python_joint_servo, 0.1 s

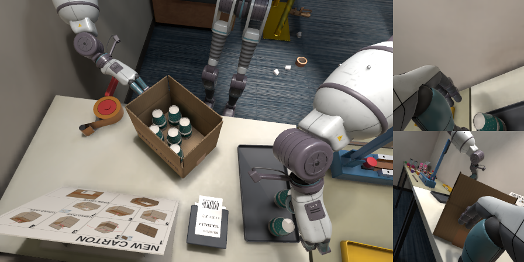R joints 93 65 -117 96 -5 31 76, 602 -250 78, 3 45 -89, 43 80 42, 110, tips 22 -7 153, 30 123 155, 6 124 154. L joints 110 32 -122 68 60 -68 82, 901 366 183, -10 24 -97, -81 -58 -6, 55, tips 21 -20 153, 30 -96 155, 6 -96 155. Torso joints 535. Base. Camera 1032 104 784, -44 -12 -89, -33 95 3
right.servo_j([1.630, 1.131, -2.041, 1.682, -0.084, 0.539, 1.333])
right.gripper.move(0.110)
right.move_thumb(0.022, -0.007, 0.153)
right.move_index(0.030, 0.123, 0.155)
right.move_middle(0.006, 0.124, 0.154)
left.servo_j([1.921, 0.563, -2.129, 1.195, 1.040, -1.195, 1.427])
left.gripper.move(0.055)
left.move_thumb(0.021, -0.020, 0.153)
left.move_index(0.030, -0.096, 0.155)
left.move_middle(0.006, -0.096, 0.155)
torso.move(0.535)
base.move(0.000, 0.000, 0.000)

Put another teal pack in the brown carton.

right.servo_j([1.638, 1.135, -2.041, 1.688, -0.088, 0.538, 1.336])
right.gripper.move(0.111)
right.move_thumb(0.022, -0.008, 0.153)
right.move_index(0.030, 0.124, 0.154)
right.move_middle(0.006, 0.124, 0.155)
left.servo_j([1.875, 0.547, -2.141, 1.167, 1.006, -1.163, 1.470])
left.gripper.move(0.056)
torso.move(0.534)
